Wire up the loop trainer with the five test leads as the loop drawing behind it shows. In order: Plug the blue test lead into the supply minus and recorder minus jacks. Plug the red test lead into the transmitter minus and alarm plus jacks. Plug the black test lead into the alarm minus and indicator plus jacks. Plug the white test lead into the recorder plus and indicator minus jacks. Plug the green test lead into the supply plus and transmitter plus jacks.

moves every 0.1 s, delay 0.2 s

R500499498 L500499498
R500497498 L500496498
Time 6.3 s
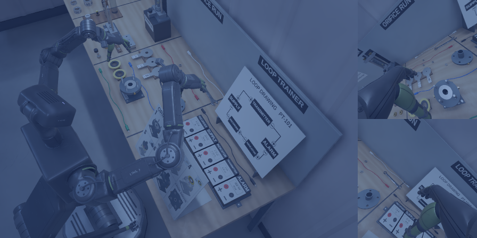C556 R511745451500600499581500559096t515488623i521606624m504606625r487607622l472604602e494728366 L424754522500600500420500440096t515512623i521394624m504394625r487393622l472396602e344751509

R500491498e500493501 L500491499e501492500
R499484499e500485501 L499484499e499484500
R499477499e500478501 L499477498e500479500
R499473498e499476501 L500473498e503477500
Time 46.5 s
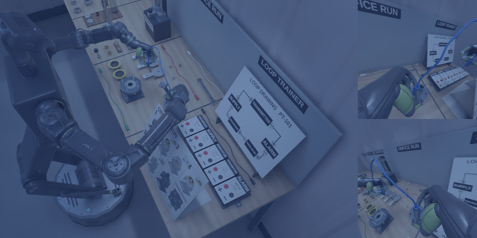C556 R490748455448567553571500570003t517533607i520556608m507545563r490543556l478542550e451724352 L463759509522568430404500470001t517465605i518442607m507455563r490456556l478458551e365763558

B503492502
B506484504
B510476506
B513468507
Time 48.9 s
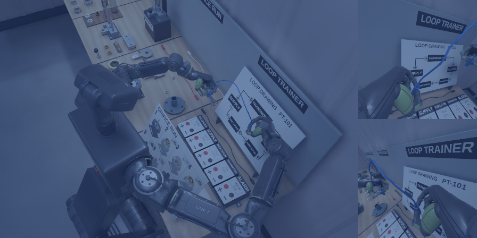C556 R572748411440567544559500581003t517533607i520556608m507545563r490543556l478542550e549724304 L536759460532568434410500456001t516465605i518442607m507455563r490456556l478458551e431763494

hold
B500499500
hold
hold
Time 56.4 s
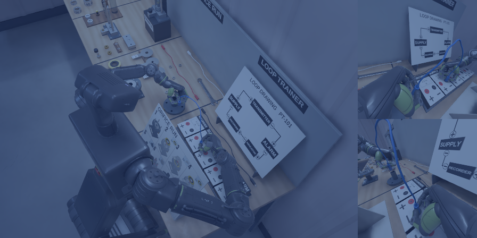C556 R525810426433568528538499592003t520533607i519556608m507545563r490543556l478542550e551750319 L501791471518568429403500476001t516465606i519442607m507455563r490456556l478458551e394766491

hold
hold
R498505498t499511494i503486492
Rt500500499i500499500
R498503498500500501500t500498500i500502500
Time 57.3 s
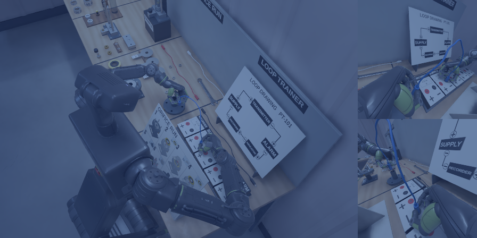C556 R525810426433569528538499593008t520530607i518559608m507545563r490543556l478542550e551750319 L501791472518568429403500476001t516465606i519442607m507455563r490456556l478458551e395766491

R502492499500500500500t498501499m500500506r500499503
R505486496i500499500m499500505r500501505l500499504 L502499495
R508481493l500500502 L504500490
R512475488t500501500 L509500482
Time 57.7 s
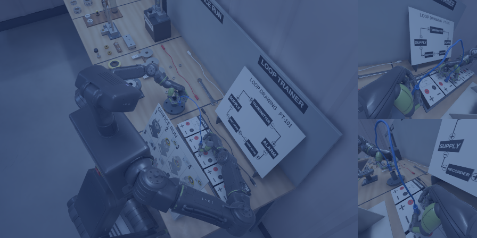C556 R526808425433569528538499593018t517524606i517570607m507543571r490541561l478540558e552749319 L502791471518568429403500476001t516465606i519442607m507455563r490456556l478458551e394766491

R515469483m500500501r500500502l501500501 L514501475
R517465478501500500500 L518501468
R518463475r500499501 L519502465
R516466476r500499501l500499500e494482477 L518504465
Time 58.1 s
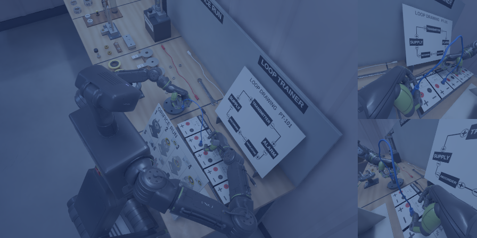C556 R532797420433569528538499592017t517525606i517569608m506543574r490541565l479540559e551744312 L506792463518568429403500476001t516465606i519442607m507455563r490456556l478458551e398769490

R513470480 L516507469
R509479486 L512511476
R506487492 L509513483
R502494496 L504511490
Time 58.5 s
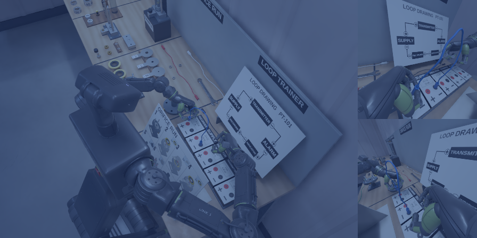C556 R539783411433569529538498592017t517525606i517569608m506543574r490540566l479539559e548737302 L514795449517568429403500476001t516465606i519442607m507455563r490456556l478458551e407775487

R500497499 L501507496
L500503498
L499501499
hold
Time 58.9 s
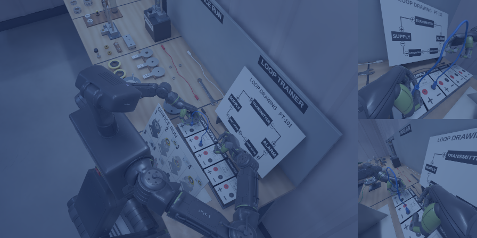C556 R540781409433569528538499592017t517525606i517569608m506543574r490540566l479539559e548736300 L517799445518568429403500476001t516465606i519442607m507455563r490456556l478458551e410778484

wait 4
R498499501 L500498501
hold
hold
hold
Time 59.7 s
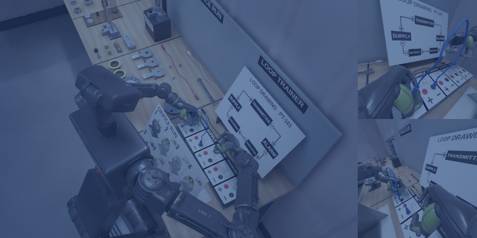C556 R540781409433569528538499592017t517525606i517569608m506543574r490540566l479539559e548736300 L517799445518568429403500476001t516465606i519442607m507455563r490456556l478458551e410778484

L499501499498500499500
L499503499496500498500
L499505498494501496500
L500505498493501495500
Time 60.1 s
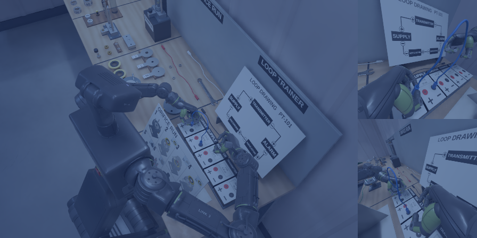C556 R540781409433569528538499592017t517525606i517569608m506543574r490540566l479539559e548736300 L517799445518567428403500476001t516465606i519442607m507455563r490456556l478458551e410779484

L500506498492502496500
L500506498492502496500
L499506498494501497500
L499505499497500498500
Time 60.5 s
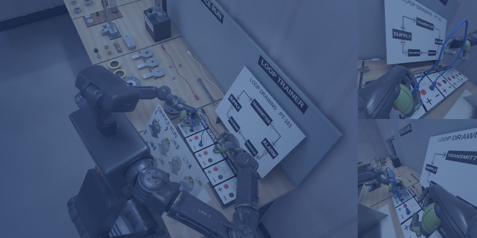C556 R540781409433569528538499592017t517525606i517569608m506543574r490540566l479539559e548736300 L517802444520558421403503477001t516465606i519442607m507455563r490456556l478458551e408781481

L499504500
L499503500
L499501502
L498500504
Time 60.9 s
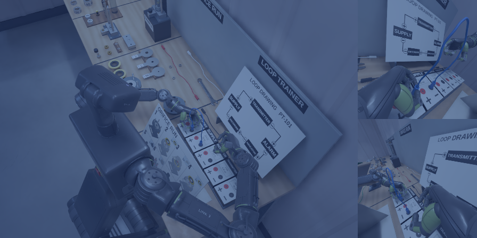C556 R540781409433569528538499592017t517525606i517569608m506543574r490540566l479539559e548736300 L517804444521553418403505478001t516465606i519442607m507455563r490456556l478458551e408783478

L498500504t502489495i502512492
L498500504t502487493i503514490r500501500
L498499504t502487494
L498499503t501490496i501511493
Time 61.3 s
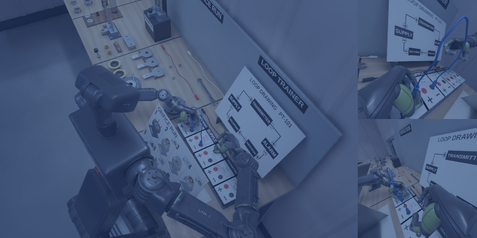C556 R540781409433569528538499592017t517525606i517569608m506543574r490540566l479539559e548736300 L517805445521553418403505478001t517465606i519442607m507455563r490456556l478458551e408783479

hold
hold
hold
hold
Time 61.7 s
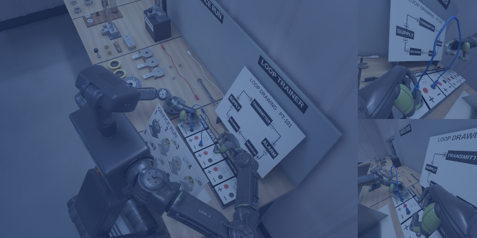C556 R540781409433569528538499592017t517525606i517569608m506543574r490540566l479539559e548736300 L517805446521553418403505478001t518465606i520442607m507455563r490457556l478458551e407783479

hold
hold
hold
hold
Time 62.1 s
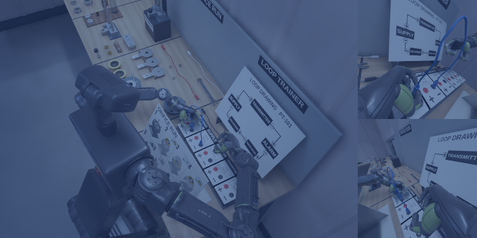C556 R540781409433569528538499592017t517525606i517569608m506543574r490540566l479539559e548736300 L517805446521553418403505478001t518465606i521442607m507455563r490457556l478458551e407783479

hold
L499496500
L499493499
L499495496
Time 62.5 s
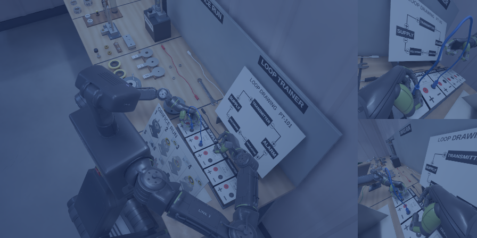C556 R540781409433569528538499592017t517525606i517569608m506543574r490540566l479539559e548736300 L517805446521553418403505478001t518465606i521442607m507455563r490457556l478458551e407783479

L500498492
L500501494
L499503498
L499503500
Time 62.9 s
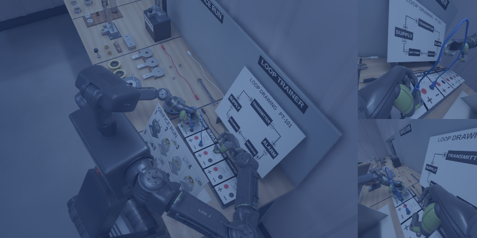C556 R540781409433569528538499592017t517525606i517569608m506543574r490540566l479539559e548736300 L517803445521553418403505478001t517465606i521442607m507455563r490457556l478458551e407783479

L499502500
L499501501
L498500503
L498500504t502489494i500512492
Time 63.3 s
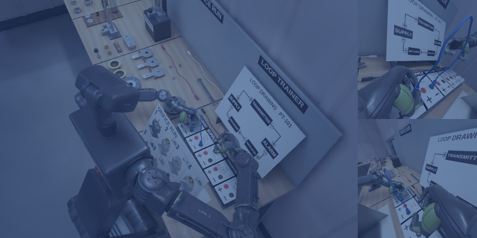C556 R540781409433569528538499592017t517525606i517569608m506543574r490540566l479539559e548736300 L517805444521553418403505478001t517465606i521442607m507455563r490457556l478458551e407783478

L498500504t502486493i500514491
L498500504t501490495i499510493
L498499504
Lt502489495i499512493
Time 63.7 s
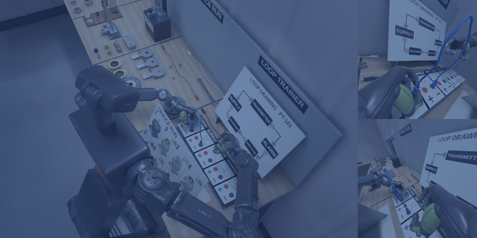C556 R540781409433569528538499592017t517525606i517569608m506543574r490540566l479539559e548736300 L517805446521553418403505478001t518465606i523443607m507455563r490457556l478458551e407783478

Lt502486493i503514491
Lt502484491i504516489
Lt502482489i504518487
Lt502479488i504520486
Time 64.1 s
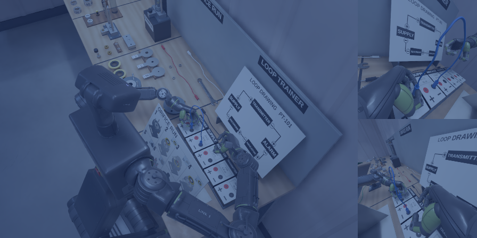C556 R540781409433569528538499592017t517525606i517569608m506543574r490540566l479539559e548736300 L517805447521553418403505478001t518465606i518442607m507455563r490457556l478458551e407783479

Lt502477486i505522484
L498500500t502478486
Li505522483
hold
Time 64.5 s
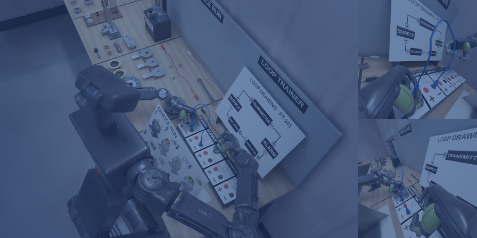C556 R540781409433569528538499592017t517525606i517569608m506543574r490540566l479539559e548736300 L517805447521553418403505478000t519464606i519442607m507455563r490457556l478458551e407783479

hold
hold
hold
hold
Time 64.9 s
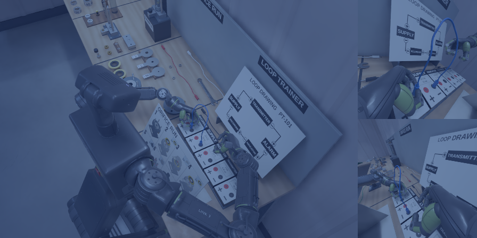C556 R540781409433569528538499592017t517525606i517569608m506543574r490540566l479539559e548736300 L516805447521553418403505478000t519464606i518442607m507455563r490457556l478458551e407783479

hold
L499497500
L499494499
L500494494t500480487i505521484
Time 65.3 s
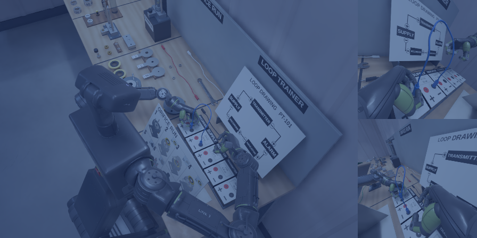C556 R540781409433569528538499592017t517525606i517569608m506543574r490540566l479539559e548736300 L516805447521553418403505478000t519464605i518442607m507455563r490457556l478458551e407783479

L501496490t499484491i504518488m500499499r500499499l500500499
L501500493t498488494i503514491m500499498r499499498l500499499
L500502497t498492496i502511493
L499503500m500501500r499500500
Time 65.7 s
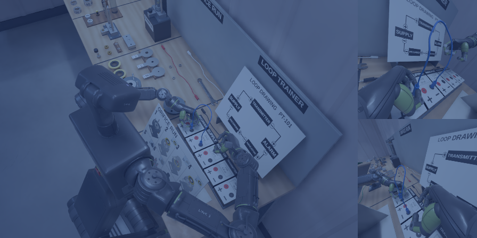C556 R540781410433569528538499592017t517525606i517569608m506543574r490540566l479539559e548736300 L517804445521553418403505478000t519464606i518442607m507455563r490457556l478458550e407783479

L499503500m500500501r500500501l500501501
L499502502
L498501503t501488494i503513491m500500501
L498501504t501485493i504515490
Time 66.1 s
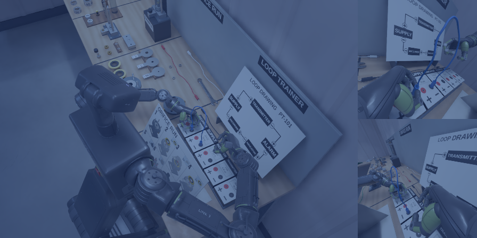C556 R540781409433569528538499592017t517525606i517569608m506543574r490540566l479539559e548736300 L517805444521553418403505478001t517465605i518442607m507455562r489456555l478457550e407783478

L498501505t501483491i504517488
L497501505t501481489i504519486
L497501504t502479487i505521484
L498500503t502478486i505522483
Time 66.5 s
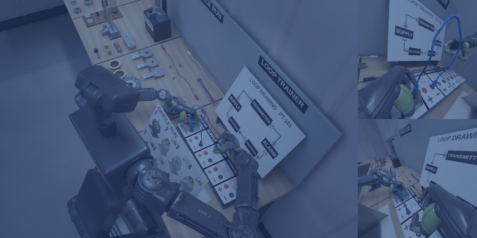C556 R540781409433569528538499592017t517525606i517569608m506543574r490540566l479539559e548736300 L517805445521553418403505478001t517465605i518442607m507455562r490456556l477458550e407783478

hold
hold
hold
L498501501502501500500
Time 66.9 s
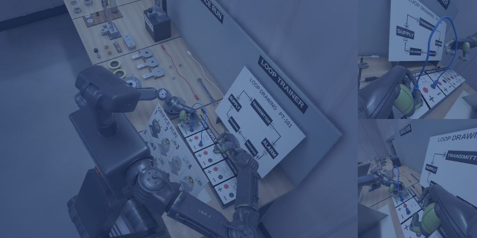C556 R540781409433569528538499592017t517525606i517569608m506543574r490540566l479539559e548736300 L517805446521553418403505478001t518464606i519442607m507455562r490456556l477458550e407783479

L498501500505502500500
L499502499508502500500
L499503498510502499500
L499503499510503499500
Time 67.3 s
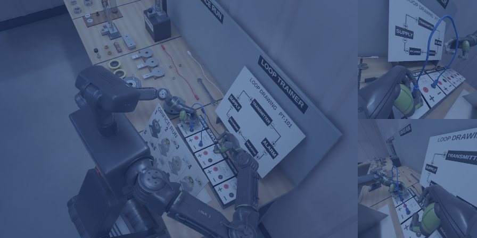C556 R540781409433569528538499592017t517525606i517569608m506543574r490540566l479539559e548736300 L517805446520555419402506480001t518464606i519442607m507455562r490456556l477458550e407783479

L498503499510503499500
L498504499507502500500
L498506500504501500500
L498507501
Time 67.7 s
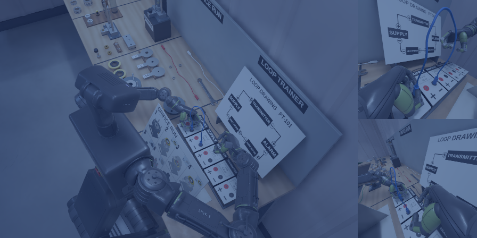C556 R540781409433569528538499592017t517525606i517569608m506543574r490540566l479539559e548736300 L517806445518566427402510485001t518464606i519442607m507455562r490456556l477458550e409782480

L497508501
L497509501501500501500
L497511501
L496511502
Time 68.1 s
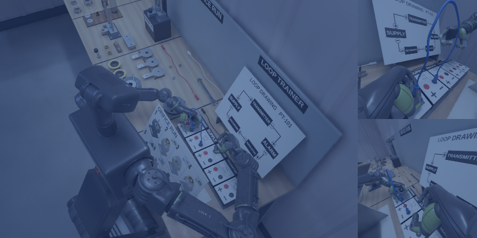C556 R540781409433569528538499592017t517525606i517569608m506543574r490540566l479539559e548736300 L517808445518568429402511486001t519464605i519442607m507455562r490456556l477458550e409782480

L495512501t501478486i504522485l501500500
hold
L496508501
hold
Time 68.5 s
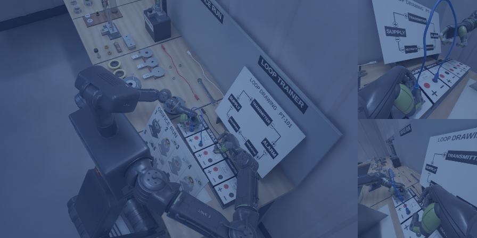C556 R540781409433569528538499592017t517525606i517569608m506543574r490540566l479539559e548736300 L517809445518568429402512486000t520464605i519442607m507455562r490456556l478458550e409782480

hold
hold
hold
hold
